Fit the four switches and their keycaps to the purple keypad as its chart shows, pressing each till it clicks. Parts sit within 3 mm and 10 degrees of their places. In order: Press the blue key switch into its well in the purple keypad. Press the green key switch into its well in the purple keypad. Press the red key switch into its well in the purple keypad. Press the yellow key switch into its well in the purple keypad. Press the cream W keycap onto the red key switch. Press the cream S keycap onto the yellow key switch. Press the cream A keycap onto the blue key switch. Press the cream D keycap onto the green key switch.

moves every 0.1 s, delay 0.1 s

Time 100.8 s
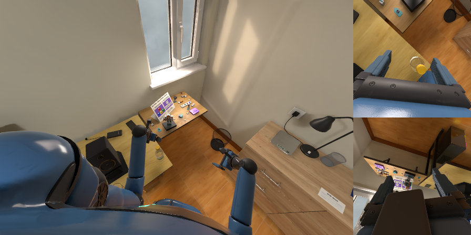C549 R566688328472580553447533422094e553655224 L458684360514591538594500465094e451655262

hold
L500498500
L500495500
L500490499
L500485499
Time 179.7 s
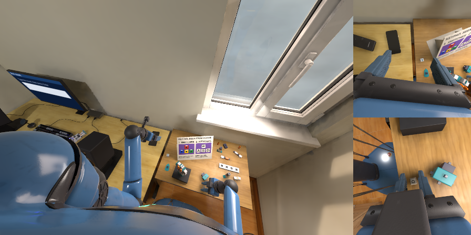C549 R544736293449585515528500596030e550654215 L460670357525585546588500453094e451655259

hold
hold
hold
hold
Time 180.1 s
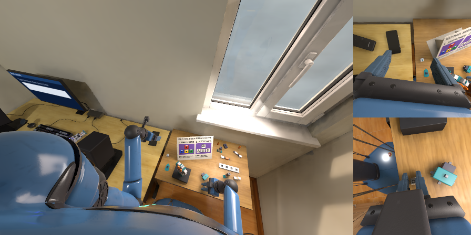C549 R544736293449585514528500596014e550654215 L460670357525585546588500453094e451655258

hold
hold
R500500500500500500495
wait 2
R500496500
R500491500
R500486500
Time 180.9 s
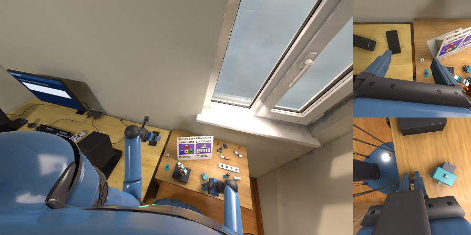C549 R544736293449585514528500596014e550654215 L460670357525585546588500453094e451655258

R501481502500501500500
R506476508501509500500
R512474515500518501500
R517477520500526501500
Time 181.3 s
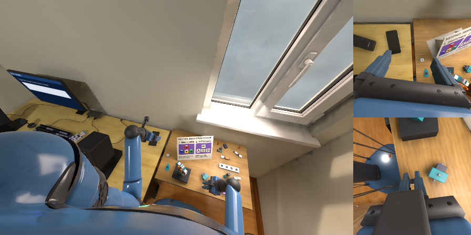C549 R546727294450585518534500594014e548653212 L460670357525585546588500453094e451655258

R522482524500532500500
R524488524500535500500
R525491521500536500500
R525493517500536499500
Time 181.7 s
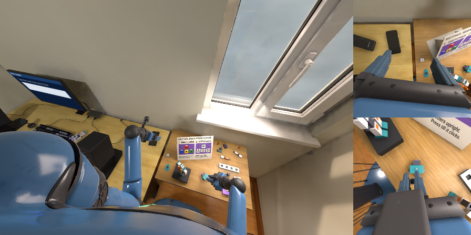C549 R555719304463585538572501569014e547653210 L460670357525585546588500453094e451655259

R524496513500536499500
R523497510501535500500
R523498507501535500500
R522499504500534500500
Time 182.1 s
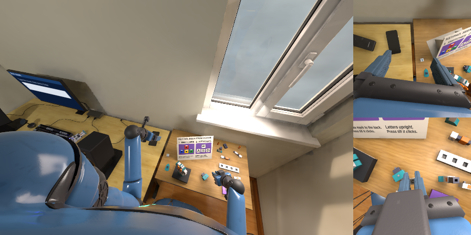C549 R565717311488585551598501521014e547652206 L460670357525585546588500453094e451655259

R520500501500532500500
R520500498500532500500
R520500495500533500500
R520501492500534500500
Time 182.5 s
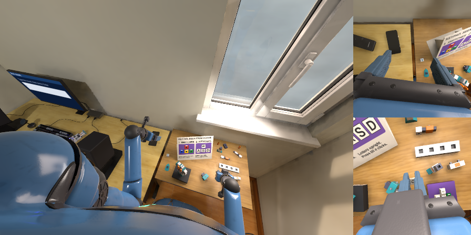C549 R575717311515585551596501471014e549652205 L460670357525585546588500453094e451655258

R520501490500535500500
R520501486500536500500
R520503482500536500500
R518504480500536500500
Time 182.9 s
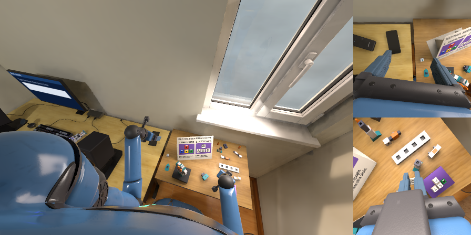C549 R584718307539585536568501426014e552653207 L460670357525585546588500453094e451655259

R517504477500536500500
R517505473499536500500
R516506471499535500500
R513508473500530500500
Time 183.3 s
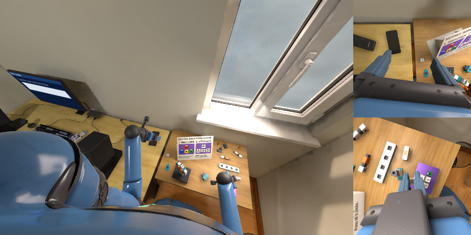C549 R592720296552585510519500402014e552654212 L460670357525585546588500453094e451655259

R510509477500525500500
R506511483500518500500
R503512489500511500500
R502510494500505500500
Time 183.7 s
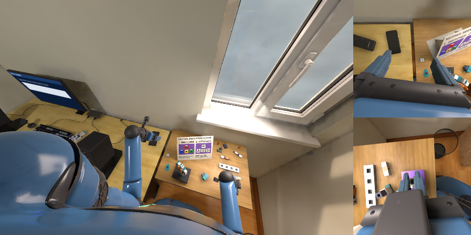C549 R597724286552585490480500402014e552654216 L460670357525585546588500453094e450655259

R501507498
R500504500
hold
hold
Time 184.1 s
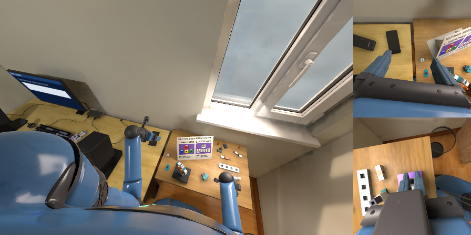C549 R597727285552585488476500403014e552654217 L460670357525585546588500453094e451655258

R499501500502500499500
R499502500504500498500
R499503500
R500504500
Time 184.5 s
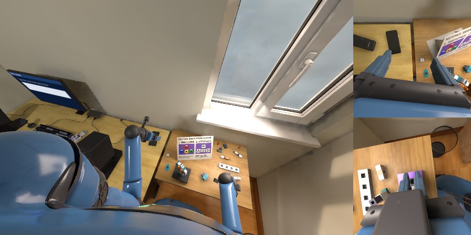C549 R597728285553584490476504403014e552654215 L460670357525585546588500453094e451655258

R500504500
R500504500501500500500
R500503501
R500503500
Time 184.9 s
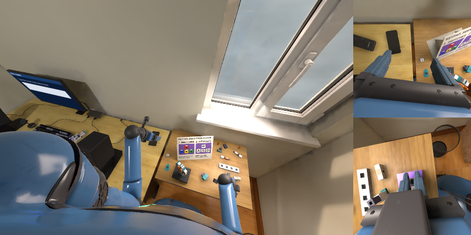C549 R597730285553584491476505403014e552654216 L460670357525585546588500453094e451655258

R500503500
R500504500
R500503500
R500503500
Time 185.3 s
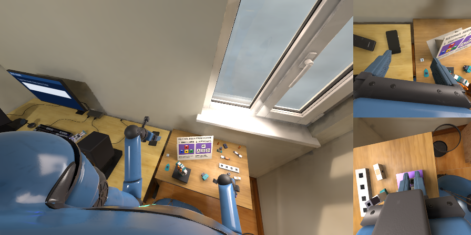C549 R597731285553584491476505403014e552654216 L460670357525585546588500453094e451655259

hold
hold
R500499500500500501515
R500496500500500501505
hold
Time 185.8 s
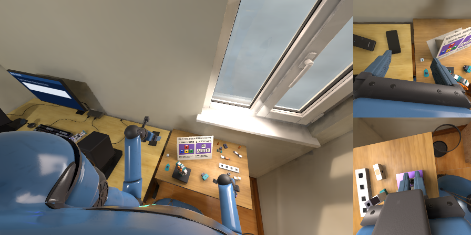C549 R597731285553584491476505403014e552654216 L460670357525585546588500453094e451655259

hold
hold
hold
hold
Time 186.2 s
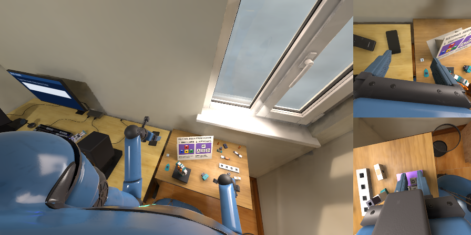C549 R597730285553585491476505403019e552654216 L460670357525585546588500453094e451655259

hold
R500496500
R500491500
R500486500
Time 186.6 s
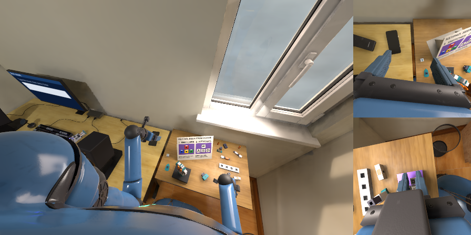C549 R597729285553585491476505403019e552654215 L460670357525585546588500453094e450655258

R500481500500500500540
R500472500499499500540
R502464502499497500540
R507460509499489501540
